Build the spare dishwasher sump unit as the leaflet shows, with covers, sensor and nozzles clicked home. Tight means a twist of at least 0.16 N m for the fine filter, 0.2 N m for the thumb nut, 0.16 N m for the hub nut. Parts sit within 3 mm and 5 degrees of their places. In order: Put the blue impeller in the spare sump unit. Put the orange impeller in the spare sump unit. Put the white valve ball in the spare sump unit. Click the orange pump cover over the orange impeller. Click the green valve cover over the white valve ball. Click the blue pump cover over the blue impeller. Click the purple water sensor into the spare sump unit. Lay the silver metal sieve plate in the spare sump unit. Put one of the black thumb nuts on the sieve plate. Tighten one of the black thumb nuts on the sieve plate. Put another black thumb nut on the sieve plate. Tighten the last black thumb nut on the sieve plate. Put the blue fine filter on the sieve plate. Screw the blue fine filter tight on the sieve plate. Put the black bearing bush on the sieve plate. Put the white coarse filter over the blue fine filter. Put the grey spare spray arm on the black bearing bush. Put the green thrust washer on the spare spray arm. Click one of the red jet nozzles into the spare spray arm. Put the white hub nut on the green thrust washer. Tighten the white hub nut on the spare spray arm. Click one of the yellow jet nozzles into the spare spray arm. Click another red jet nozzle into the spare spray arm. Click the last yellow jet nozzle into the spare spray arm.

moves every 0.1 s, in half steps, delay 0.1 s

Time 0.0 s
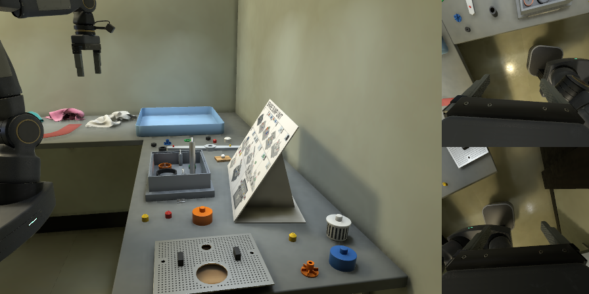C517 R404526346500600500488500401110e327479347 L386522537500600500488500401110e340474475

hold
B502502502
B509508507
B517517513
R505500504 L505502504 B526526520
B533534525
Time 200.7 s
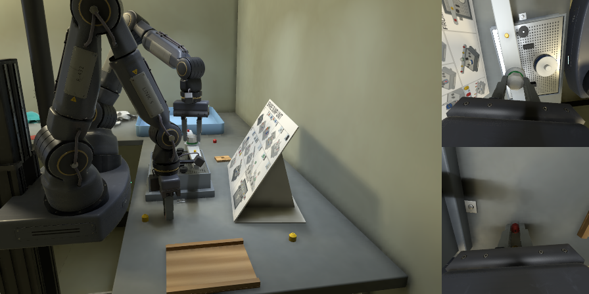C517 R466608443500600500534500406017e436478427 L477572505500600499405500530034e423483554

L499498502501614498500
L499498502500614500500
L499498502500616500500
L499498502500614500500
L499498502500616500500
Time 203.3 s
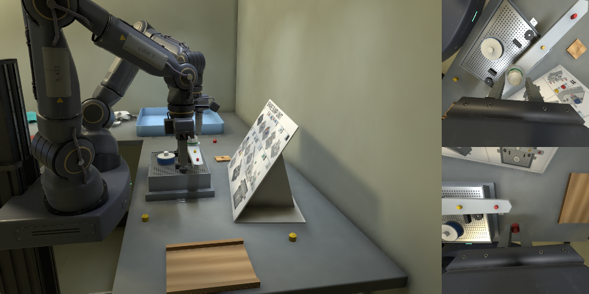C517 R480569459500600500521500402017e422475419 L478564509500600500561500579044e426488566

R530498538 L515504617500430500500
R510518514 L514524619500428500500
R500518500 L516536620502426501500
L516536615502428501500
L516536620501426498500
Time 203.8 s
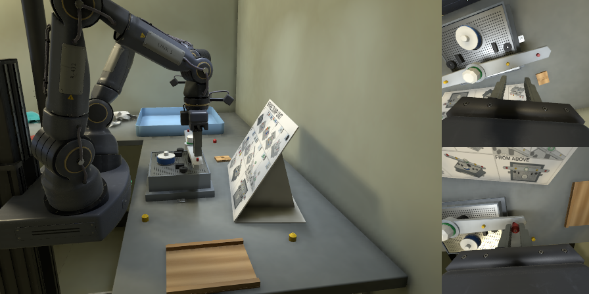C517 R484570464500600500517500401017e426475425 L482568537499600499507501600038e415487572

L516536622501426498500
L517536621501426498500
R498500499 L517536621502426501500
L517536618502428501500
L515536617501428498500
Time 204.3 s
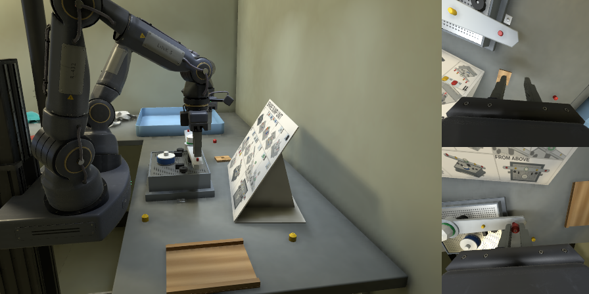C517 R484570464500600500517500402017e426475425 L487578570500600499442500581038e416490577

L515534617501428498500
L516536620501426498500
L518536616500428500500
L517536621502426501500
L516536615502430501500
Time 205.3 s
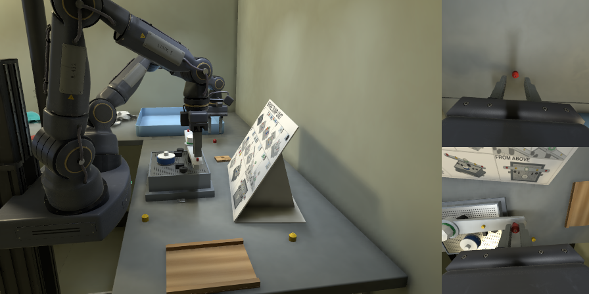C517 R484571464500600500517500402017e426475425 L495597623500600500401500484038e430510590

L499498497
hold
hold
hold
hold
hold
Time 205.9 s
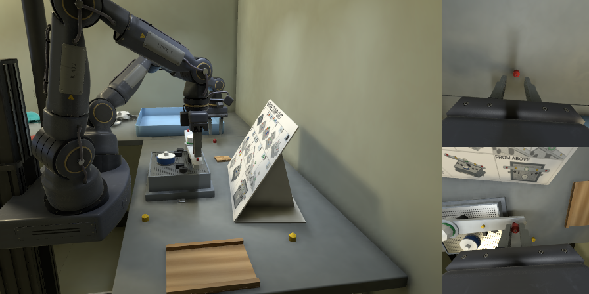C517 R484570464500600500517500402017e426475425 L495598623500600500401500483038e430510590

L499496494
hold
hold
hold
R499506497
R499512497
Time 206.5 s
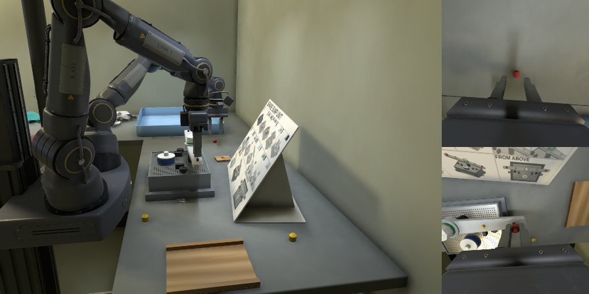C517 R484571464500600500517500402017e426475425 L495598622500600500401500483038e429510589

R499518497
R498520499
R497514505
R496506509
hold
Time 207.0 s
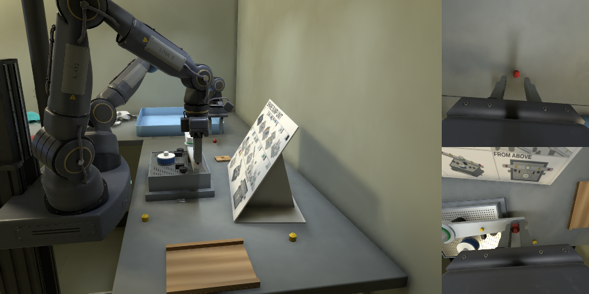C517 R484575464500600499517499401017e428476427 L495598622500600500401500483038e429510589

hold
R497502501
R498504499
R497504498
hold
hold
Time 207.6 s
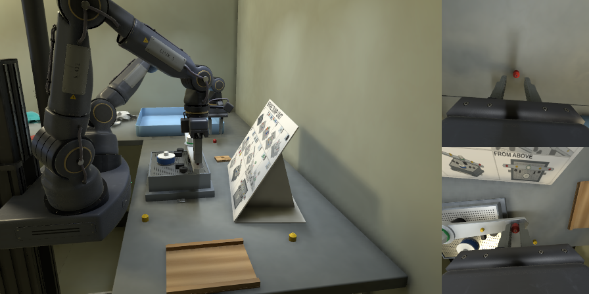C517 R484575464500600500517500401017e428476428 L495598622500600500401500483038e429510589

hold
R498518499
R498532499
R497532498
R497530498
hold
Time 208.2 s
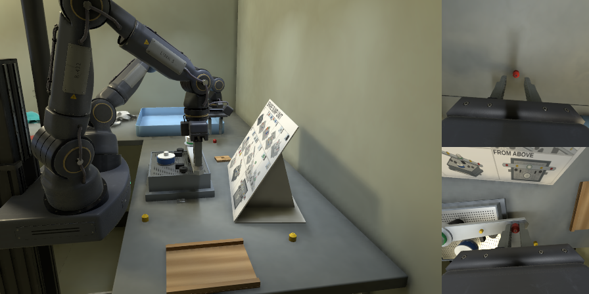C517 R485578464501600500517500402017e430476429 L495598622500600500401500483038e430510590

hold
hold
R495494497
R495470497
R497462498
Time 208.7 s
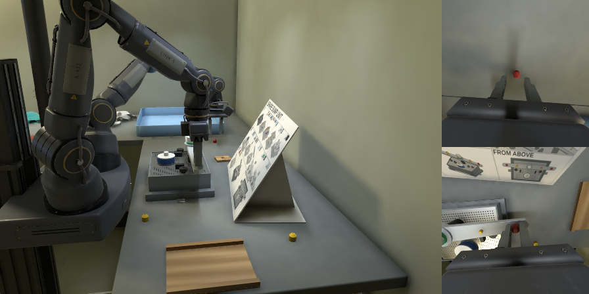C517 R485576464500600500517500401017e428476428 L495598622500600500401500483038e430510589

R497466498
R497480498
hold
R498508496
R498518496
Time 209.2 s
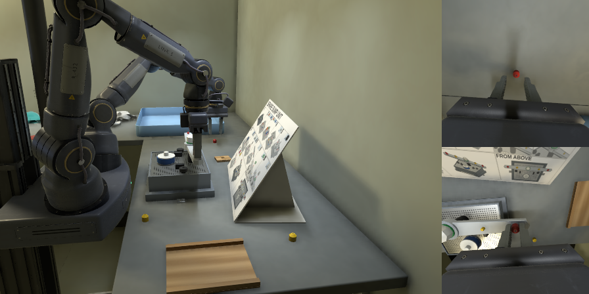C517 R484572464500600500517500402017e427475426 L495597622500600500401500483038e429510589

R498514496
hold
hold
R498500499500502500510
R498500499500500500508
R499500497500500500500
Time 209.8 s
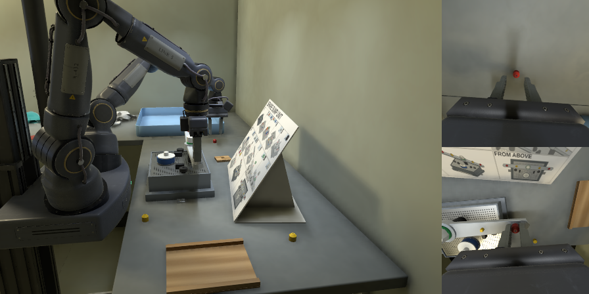C517 R484574464500600500517500401019e428476427 L495598622500600500401500483038e429510589

hold
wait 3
R498498499
R498494499
R497472498
R491452492502500501500
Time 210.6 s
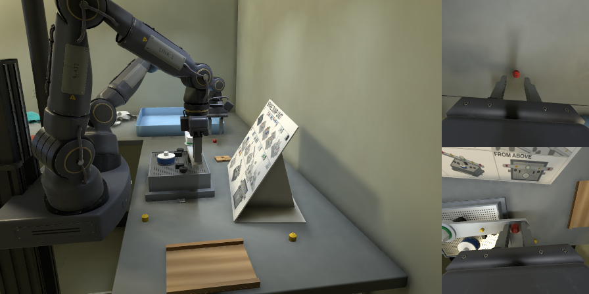C517 R484573464500600500517500401025e427475426 L495598622500600500401500483038e429510589

R464464467499500509500
R434500441496500517513
R418532428497500519500
R418554428497500519500
R420568432495500518500
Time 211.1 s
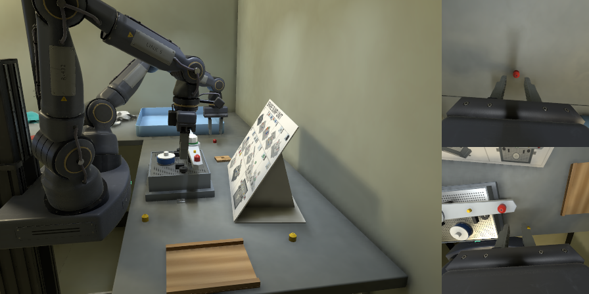C517 R471572453489599499517501401030e420476415 L495598622500600500401500483038e429510589

R428572439496500517500
R433582449499500513500
R446582463499500509500
R463568476498500506500e536500537
R480546487
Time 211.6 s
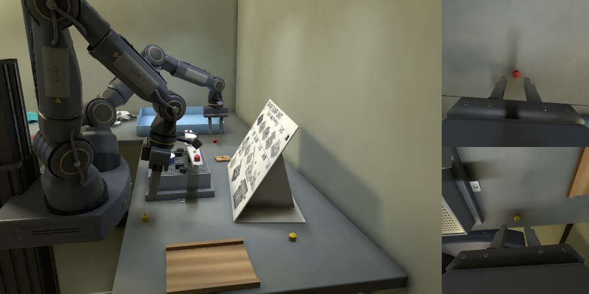C517 R453594439476597496517500401038e424476418 L495598622500600500401500483038e430510589

R491524496
hold
R498500499
hold
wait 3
R492524497 L497524498
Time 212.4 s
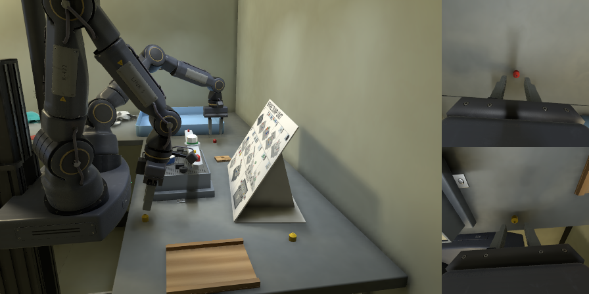C517 R452597439476597496517500401038e426476420 L495598622500600500401500483038e429510589

R487548499 L495548497
R487552499 L496552500
R489538498 L498538499
R492520497 L497518498502500501500
hold
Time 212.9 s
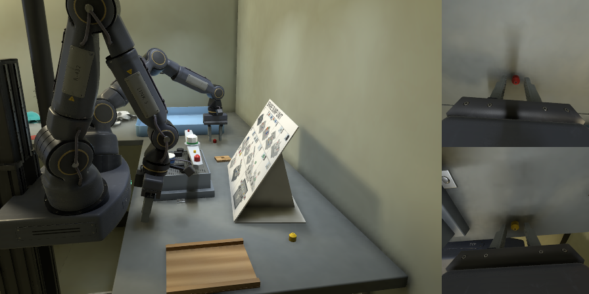C517 R450607439476597496517500401038e436478427 L495608622500600500401500483038e431514591

L499498497500500500500
R498498499500498500462 L498496499500500500462
hold
L498498499
hold
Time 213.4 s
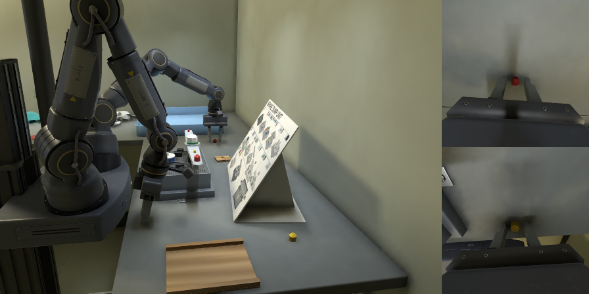C517 R450608439476597496518500402025e436478427 L494608622500600500401500483038e432514591

hold
hold
hold
hold
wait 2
R505464503
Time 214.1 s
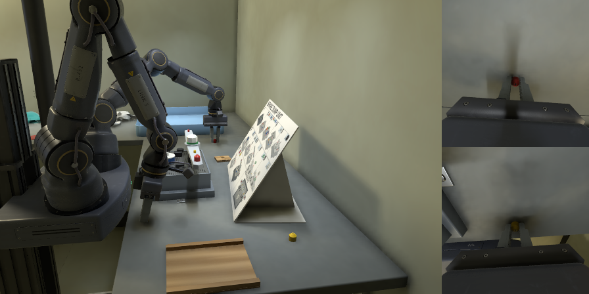C517 R450607439476597496518500402017e436478427 L494608622500600500401500483017e432514591

R511430512
R509410541
R503408573
R496422602
R490440619
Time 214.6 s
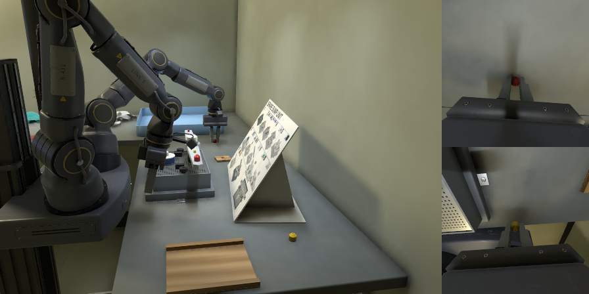C517 R452587453477597496518500402017e422475420 L494608622500600500401500483017e432514591

R493452629
R503456633
R514460633
R525462631
R538462629
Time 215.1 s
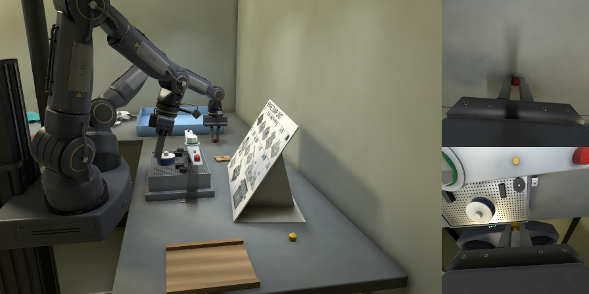C517 R454575487476597495518499402017e427476439 L494608622500600500401500483017e432514591

R545464626e528522597
R551466621
R554468616501502498500
R556472612
R550484599
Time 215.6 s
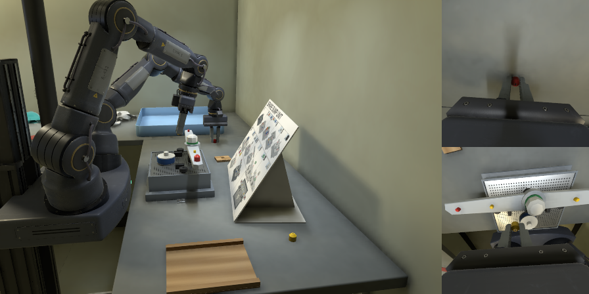C517 R469566523476597495517500401017e436484464 L494608622500600500401500483017e432514591

R531508558
R511528519
R500522500
R498510496
hold
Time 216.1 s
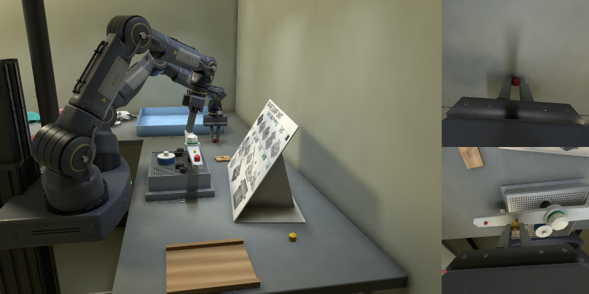C517 R472570528476597496517500401017e440490471 L494608622500600500401500483017e432514591

hold
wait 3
R498504496
R499510494
R499514494
R498514496
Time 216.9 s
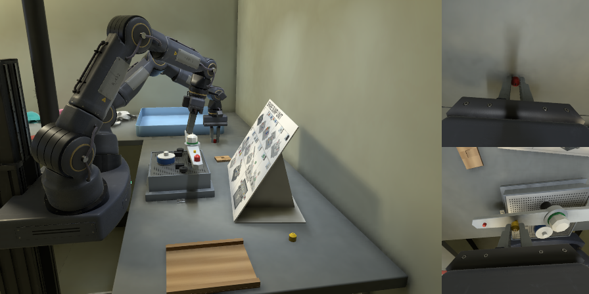C517 R472572527476597496517500401017e440490471 L494608622500600500401500483017e432514591

R500508493
R500502488
hold
R499502490
R500504493
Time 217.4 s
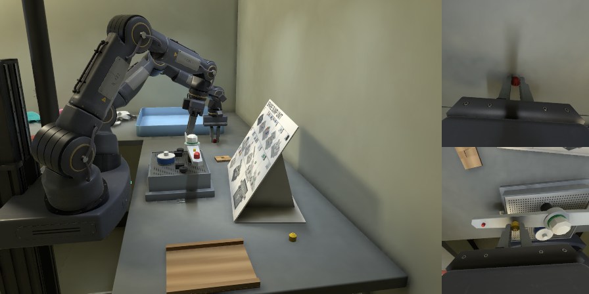C517 R472573527476597497517501401017e440490470 L494608622500600500401500483017e432514591

R499506494
R499506494
hold
R499504494
hold
R499506494
R499516494
